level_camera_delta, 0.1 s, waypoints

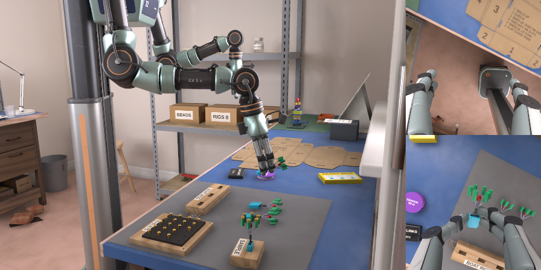R 158 301 928, 22 97 -3, 2 -4 -100, 14, tips 0 -16 145, 12 14 146, -12 17 147. L 141 180 1608, 0 100 0, -6 0 -100, 126, tips 0 75 145, 12 -74 147, -12 -74 147. Base. Camera 389, -1 22 98, 100 3 0

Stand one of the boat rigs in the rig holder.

R498495500498495491486t500506498i500497499m500492497 L501501501 B500500500
